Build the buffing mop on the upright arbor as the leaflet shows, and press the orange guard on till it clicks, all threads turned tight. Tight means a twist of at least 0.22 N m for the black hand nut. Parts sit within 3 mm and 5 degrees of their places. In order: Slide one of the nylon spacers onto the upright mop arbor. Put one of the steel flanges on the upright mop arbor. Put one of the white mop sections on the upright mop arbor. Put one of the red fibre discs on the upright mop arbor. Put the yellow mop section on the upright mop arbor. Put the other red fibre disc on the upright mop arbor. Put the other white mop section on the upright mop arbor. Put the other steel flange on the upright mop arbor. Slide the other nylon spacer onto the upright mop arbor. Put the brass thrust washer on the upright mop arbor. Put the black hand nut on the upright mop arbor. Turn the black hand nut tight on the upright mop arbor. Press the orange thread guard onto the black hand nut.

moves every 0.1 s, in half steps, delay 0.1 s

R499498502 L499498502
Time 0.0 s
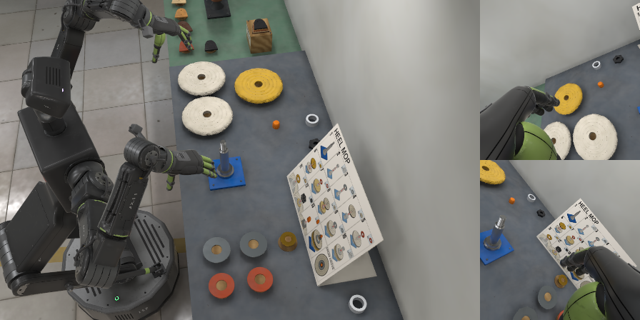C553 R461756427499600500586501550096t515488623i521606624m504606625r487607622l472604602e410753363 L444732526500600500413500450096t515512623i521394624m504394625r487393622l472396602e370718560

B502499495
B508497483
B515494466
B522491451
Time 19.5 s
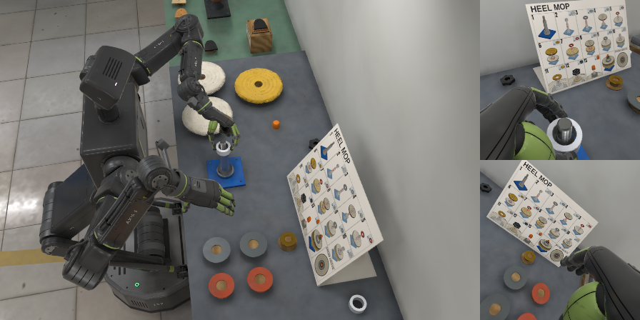C553 R474757405499600500599501515096t515488623i521606624m504606625r487607622l472604602e403753363 L480805492501580441400501499042t515482624i524425625m506425625r489457556l478458551e450764597

L499554502e509534496
L501560503e508538497
L499562502e508546497
L499562502e506550496
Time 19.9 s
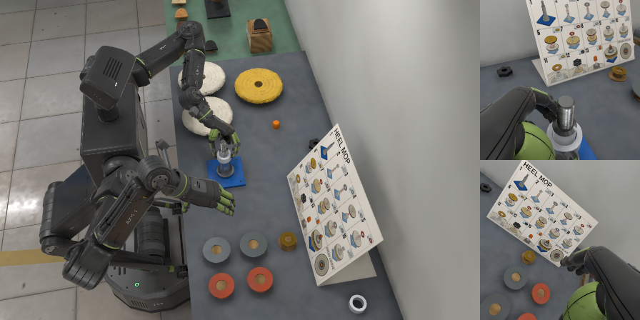C553 R474756405499600500599501515096t515488623i521606624m504606625r487607622l472604602e403753363 L480817492501581441400501499042t515482624i524425625m506425625r489457556l478458551e452772597

L499556502e505542498
L498544504
L499522502
hold
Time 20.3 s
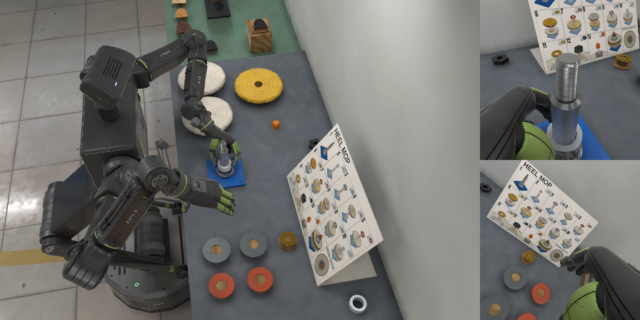C553 R474756405499600500599501515096t515488623i521606624m504606625r487607622l472604602e403753363 L480829492501580440400501499042t515482624i524425625m506425625r489457556l478458551e452781597

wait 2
Lt501484497i499509498m500507498
Lt500501500i500501500m500501500
Lt500502500i500498500m500498500
Lt500504500i500496500m500496500
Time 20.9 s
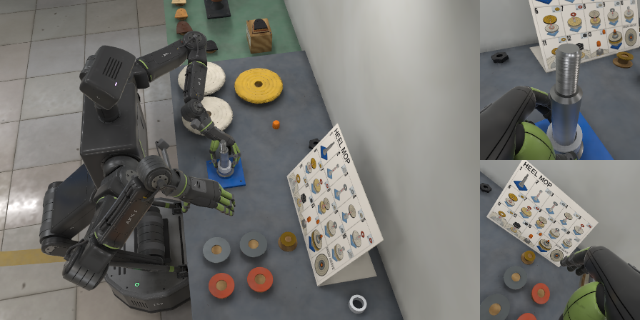C553 R474757405499600500599501515096t515488623i521606624m504606625r487607622l472604602e404753363 L480830492501580441400501499044t515484624i524424625m506424625r489457556l478458551e452782597

Lt500509500i500490500m500490500r500501502l500501501
Lr501503504l501503503
Lt500504500i499496500m500496500r500501505l501502506
Lr500501503l501501504
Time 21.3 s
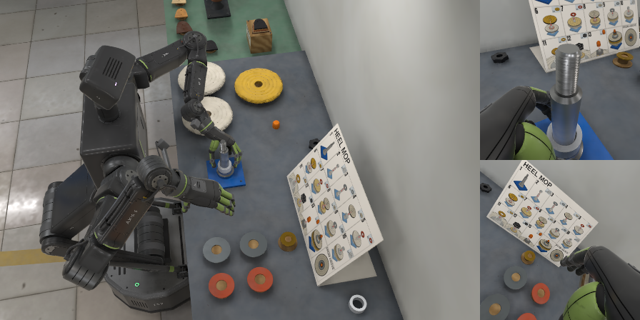C553 R474757405499600500599501515096t515488623i521606624m504606625r487607622l472604602e404753363 L480830492501580441400501499062t515492625i524415626m506415625r490459558l478460553e452782597

L500490509t500504500i500496500m500496500r500499504l500500502
L500474522i500495500r500499503l500500502
L500456536503502499500r500499503
L500442549504506500500r500500502
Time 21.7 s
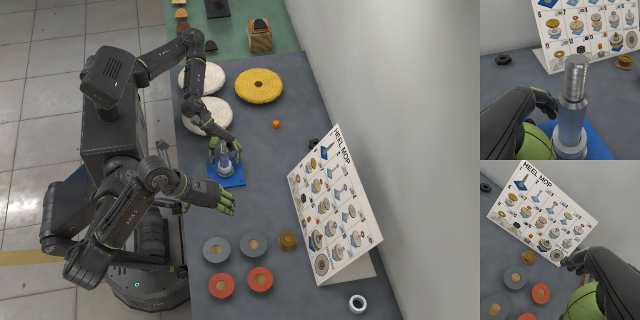C553 R474757405499600500599501515096t515488623i521606624m504606625r487607622l472604602e404753363 L480826495501581441400501499068t515495625i524412626m506411625r490458563l478460557e451780599

L500446554513520497500t500488500i500511500m500512500r500502503l501501503
L501470552524540492500t500488500
L504488547530552488500t500489500i500511500m500512500e458442521
L506494546534556486500t500492500
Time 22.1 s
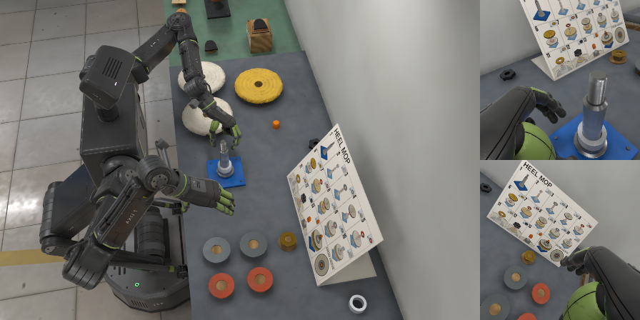C553 R474756405499600500599501515096t515488623i521606624m504606625r487607622l472604602e404754363 L480818506494588453402504521050t515486625i524421626m506421625r490460566l479461560e440769608

L506496546534556486500t500498500i500505500m500504500
L504496545535556488500t500498500
L503498544536558487500t500498499
L499500542536558487500t501487498i499507499m500507499r500500498l500499498
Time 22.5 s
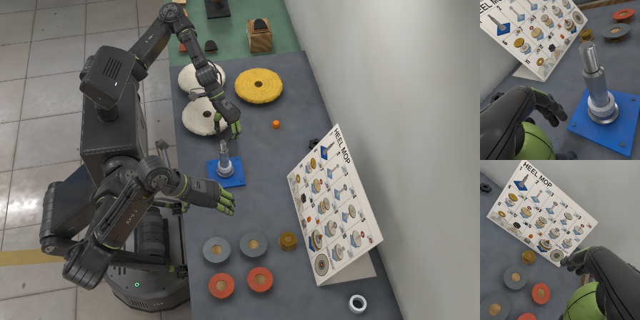C553 R474756405499600500599501515096t515488623i521606624m504606625r487607622l472604602e404754363 L481817517489598481420502560041t515482625i524426626m506426625r490460566l479461560e435759609

L498500544536556487500t500495499i500503499m500503499r500500499l500500499
L500498545536558487500t500501500i500499500m500499500r500500501l501500500
L500498545535558488500r500500501l500500501
L498500544535558488500e505492494
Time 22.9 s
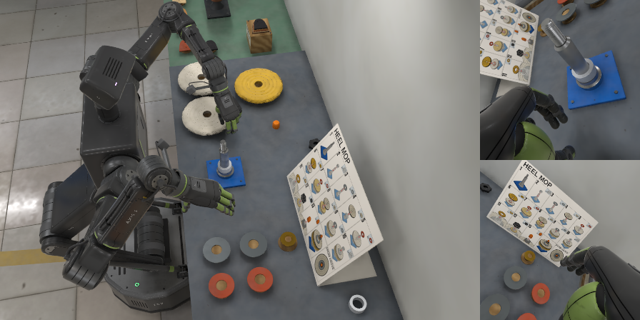C553 R474756405499600500599501515096t515488623i521606624m504606625r487607622l472604602e404754363 L481817527497599511452489587033t515477624i524428625m506428625r490460566l479461559e435758609

L498502544534556486500e501486494
L499502547534556486500
L496502547535556488500
L496500547535556488500
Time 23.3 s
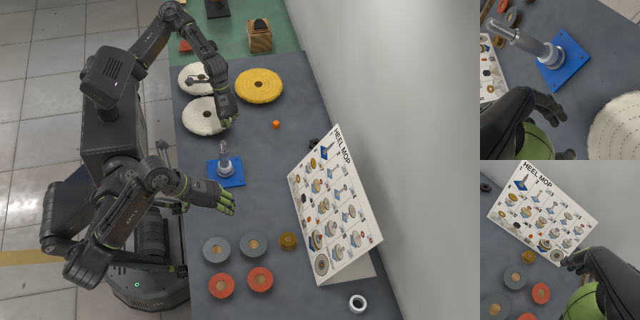C553 R474757405499600500599501515096t515488623i521606624m504606625r487607622l472604602e404754363 L482818538516593533489468594038t515479624i524427625m506427625r490460566l478461560e435756608

L497500546536556487500
L496502547536556487500
L495504549536556487500e485492508
L497504550535556488500e482492509
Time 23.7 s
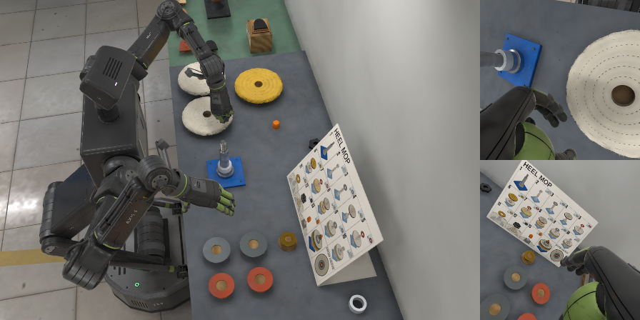C553 R474756405499600500599501515096t515488623i521606624m504606625r487607622l472604602e404754363 L482818548542579544523444579038t515479624i524427625m506427625r490460566l478461560e434756609

L497502550535556488500
L496502552533556488500
L496502552533554488500
L497504550533552488500
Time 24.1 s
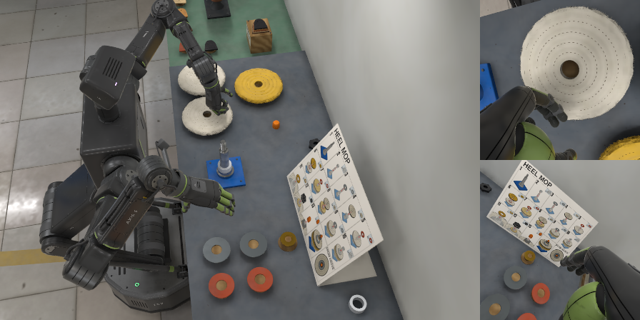C553 R474757405499600500599501515096t515488623i521606624m504606625r487607622l472604602e404754363 L482818559567563539544423547038t515479624i524427625m506427625r490460566l478461560e428756612

L497502541528544489500
L497500532521534493500
L499500520513520496500
hold
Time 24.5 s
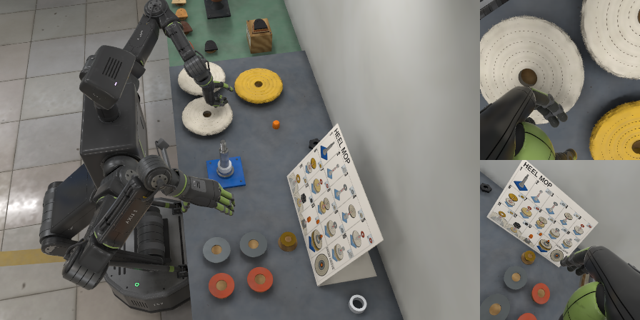C553 R474756405499600500599501515096t515488623i521606624m504606625r487607622l472604602e404754363 L483818567582551527548414518038t515479624i524427625m506427625r490460566l478461560e420760617

hold
L502500501500500500500
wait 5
L502500501
hold
hold
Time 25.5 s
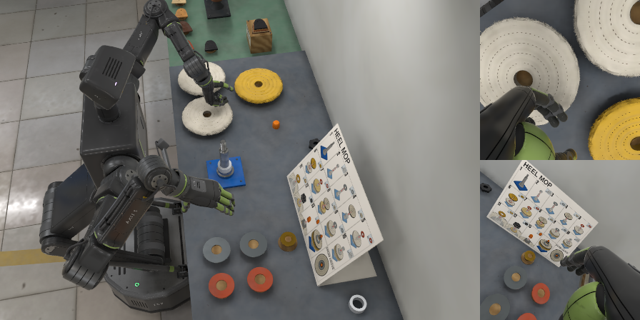C553 R474756405499600500599501515096t515488623i521606624m504606625r487607622l472604602e404754363 L483818567582550527548413516038t515479624i524427625m506427625r490460566l478461560e419760618

hold
B497499500
B488498500
B475495500
B462493500
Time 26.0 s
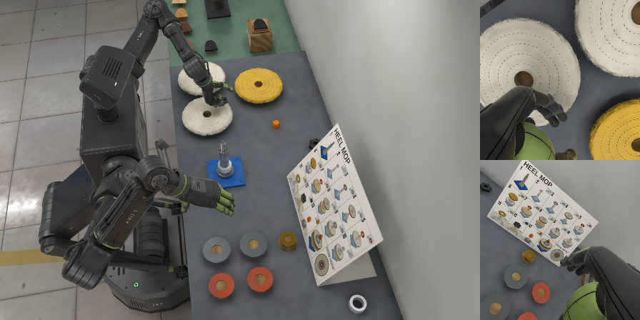C553 R473757404499600500599501515096t515488623i521606624m504606625r487607622l472604602e402754362 L482819567582551526548414516038t515479624i524427625m506427625r490460566l478461560e417760617

B452491500
B446489500
B443488500
B443489500
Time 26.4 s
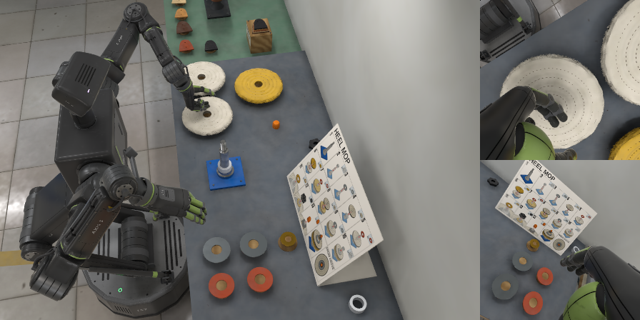C553 R453756397499600500599501515096t515488623i521606624m504606625r487607622l472604602e383754355 L462818560582550526547413516038t515479624i524427625m506427625r490460566l478461560e398760610

B447490500
B454491500
B464493500
B476495500
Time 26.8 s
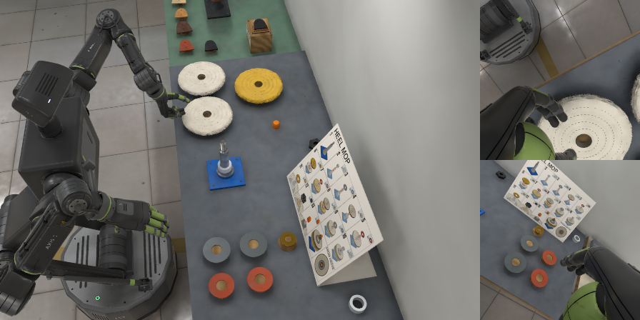C553 R430756389500600500599500515096t515488623i521606624m504606625r487607622l472604602e361754348 L439818552583550527547413516038t515479624i524427625m506427625r490460566l478461560e376760602

B489497500
hold
hold
hold
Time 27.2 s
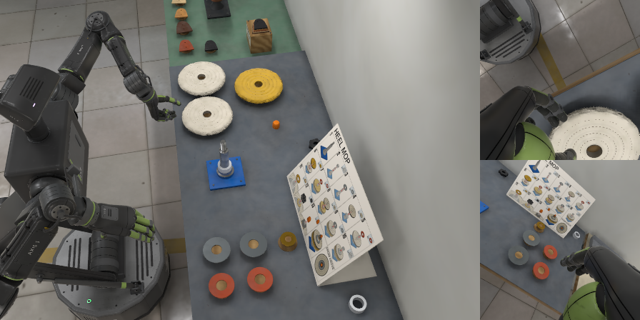C553 R425757387499600500599501515096t515488623i521606624m504606625r487607622l472604602e355753345 L434818549582550527548413516038t515479624i524427625m506427625r490460566l478461560e370760600

hold
hold
hold
hold
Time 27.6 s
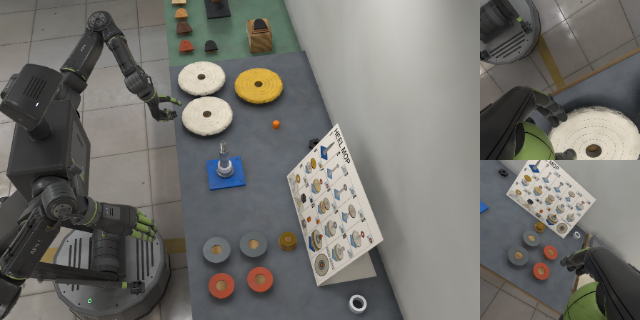C553 R425756387499600500599501515096t515488623i521606624m504606625r487607622l472604602e355754345 L434818549582550527548413516038t515479624i524427625m506427625r490460566l478461560e370760600

hold
hold
Ri501500500r500495501
Rm501500500r500472499l501485506
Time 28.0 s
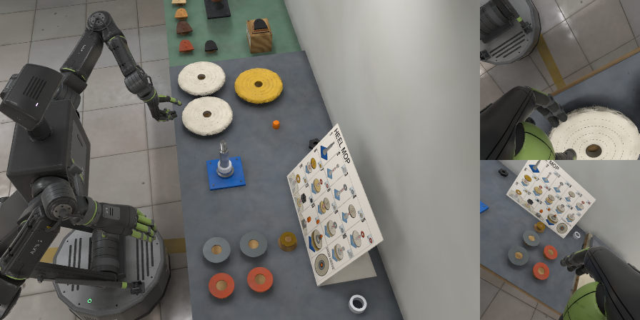C553 R425756387499600500599501515096t515488623i521606624m504606625r487607622l472604602e355754345 L434818549582550527548413516038t515479624i524427625m506427625r490460566l478461560e370760600

Ri502500500m502500500r501440477l505454502
Rr502441452l507436478
Rr504464447l506452454
Rr502491466l504479458
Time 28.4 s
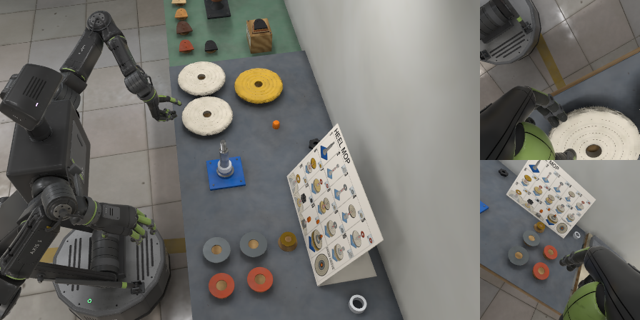C553 R425756387499600500599501515096t515488623i523605624m506606625r488549601l475559604e355754345 L434818549582550527548413516038t515479624i524427625m506427625r490460566l478461560e370760600

Rl501499476
Rr500501497l501500496
Rr500500499l501500498
R504500502l501500498
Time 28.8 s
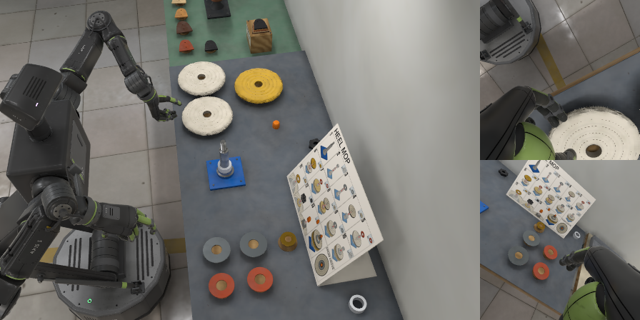C553 R425756387499600500599501515096t515488623i523606624m506606625r490540567l479538562e355754345 L434818549582550527548413516038t515479624i524427625m506427625r490460566l478461560e370760600

R510500498499502497500l500500498
R518502496497504492500l500501499
R523504494496504489500l500501499
R530506493496504487500e498504499
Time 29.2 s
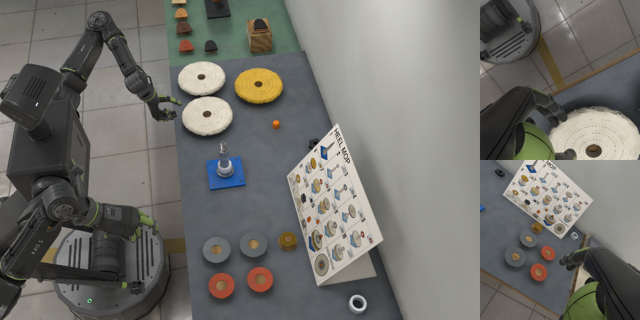C553 R427757386502600499599498514096t515488623i523606624m506606625r490540566l479538560e355754345 L434818549582550527548413516038t515479624i524427625m506427625r490460566l478461560e370760600

R536506491495506484500e496502500
R541506489494506481500e501506498
R547506490493506479500e504512496
R550504489490504475500e504512496
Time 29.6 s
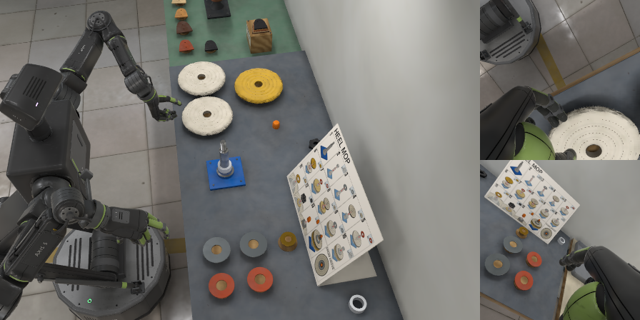C553 R435758384513599495599487510096t515488623i523606624m506606625r490540566l479539559e355755345 L434818549582550527548413516038t515479624i524427625m506427625r490460566l478461560e370760600

R552504490488502471500e506514496
R555502494487500469500e504512497
R556500499485498468500e504514496
R556498504482494464500e507518495
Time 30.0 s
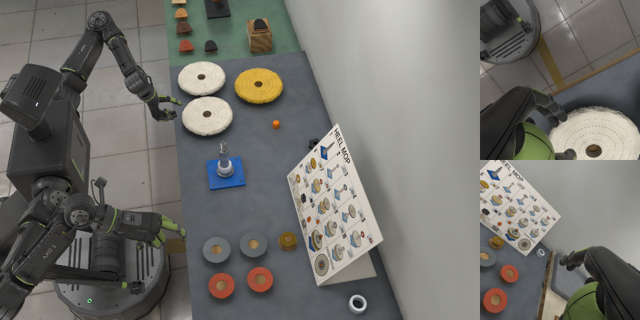C553 R448759382533593487594468510096t515488623i523606624m506606625r490540566l479539559e356758344 L434818549582550527548414516038t515479624i524427625m506427625r490460566l478461560e370760600

R554498513480488463500e507518495
R548496524481484462500e507520495
R541496539479478461500e511520496
R534498553477472462500e509520496
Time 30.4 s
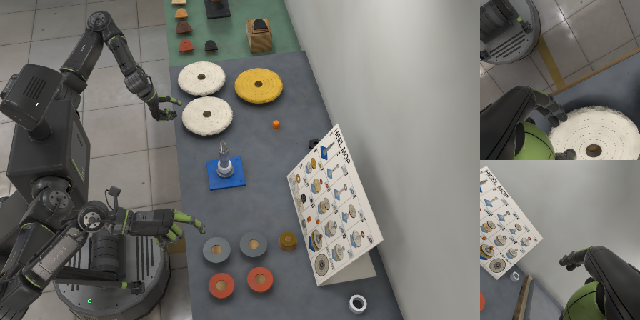C553 R460759384558578479581446523096t515488623i523606624m506606625r490540566l479539559e358761343 L434818549582550527548413516038t515479624i524427625m506427625r490460566l478461560e370760600

R527502567477466462500e511520496
R517504578479460462500e515526496
R507506589478456464500e518524496
R497510595479452467500
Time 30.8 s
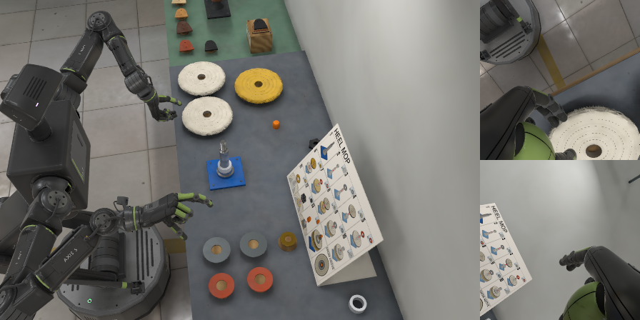C553 R467758398583555486553432551096t515488623i523606624m506606625r490540566l479539559e360767342 L434818549582550527548413516038t515479624i524427625m506427625r490460566l478461560e370760600

R489516597479448470500
R479520599478444469500
R468528600477442470500
R457534595473444473500
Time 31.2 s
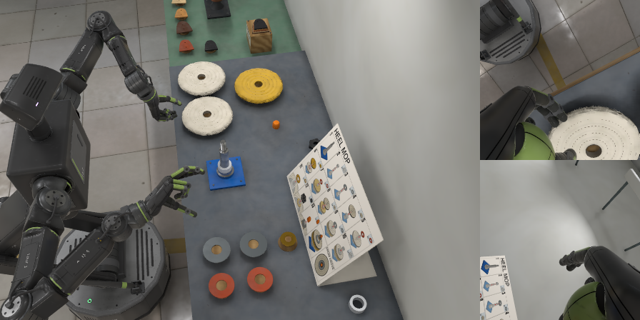C553 R465761421594532514511435575096t515488623i523606624m506606625r490540566l479539559e366773341 L434818549582550527548413516038t515479624i524427625m506427625r490460566l478461560e370760600

R449538584468446475500
R444546575463448475500
R444558563458450477500
R445570551453454478500
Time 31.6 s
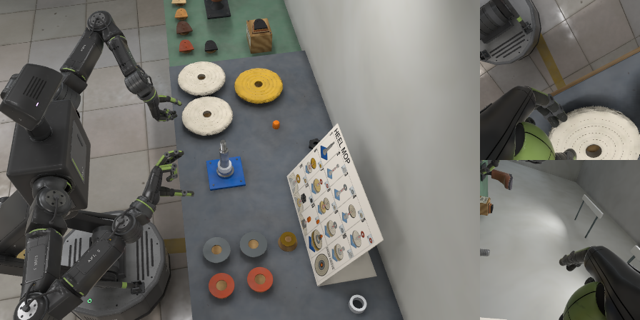C553 R454769441587521546467456583096t515488623i523606624m506606625r490540566l479539559e373777342 L434818549582550527548414516038t515479624i524427625m506427625r490460566l478461560e370760600

R453582537449458481500e533522505
R460588522445462484500e532510507 Le500496500
R469594509443466485500e531504509 Le498498499
R476598495440470486500e531504509
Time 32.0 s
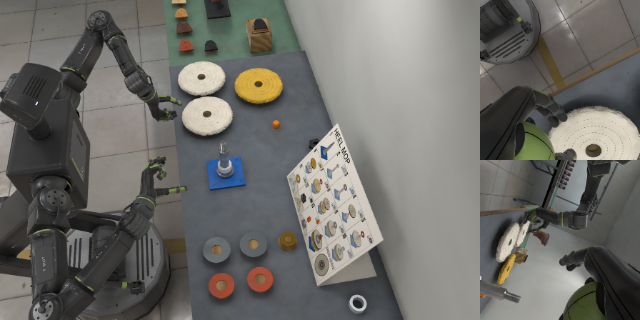C553 R442786450573529562437493577096t515488623i523606624m506606625r490540566l479539559e379781343 L434818550582550527548413516038t515479624i524427625m506427625r490460566l478461560e370760600

R485596481437476488500e534504508
R497588470438484489500e533502510
R509580460441488488500e528502507
R515568452442492487500e527500509
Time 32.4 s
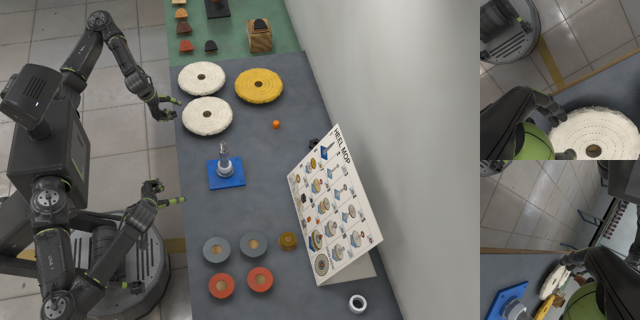C553 R439808446565549558425532558096t515488623i523606624m506606625r490540566l479539559e386782345 L434818549582550527548414516038t515479624i524427625m506427625r490460566l478461560e370760600

R520556447445496486500e526498511
R525544445448500487500e528496512
R528532445451502487500
R530522445455504487500
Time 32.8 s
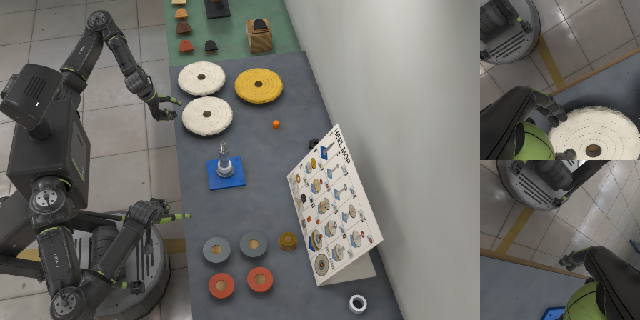C553 R444822434569562537428560535096t515488623i523606624m506606625r490540566l479539559e391782347 L434818550582550527548413516038t515479624i524427625m506427625r490460566l478461560e370760600

R528514449460506487500
R526506453462508486500
R523498458469508487500e516492508
R520496465472506488500e513490504
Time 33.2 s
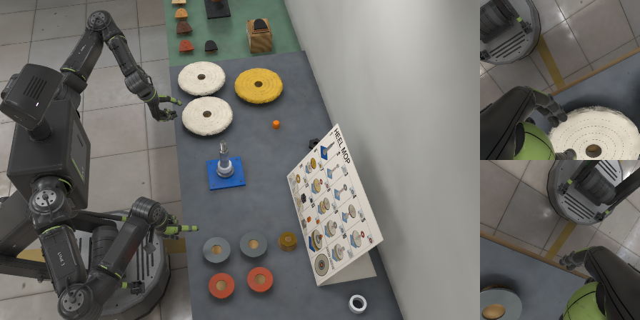C553 R451826422577562515436575516096t515488623i523606624m506606625r490540566l479539559e395782349 L434818549582550527548414516038t515479624i524427625m506427625r490460566l478461560e370760600

R517494471477506488500e513494506
R514492476482506491500e508498506
R512492481486504493500e504496504
R506494487491504496500
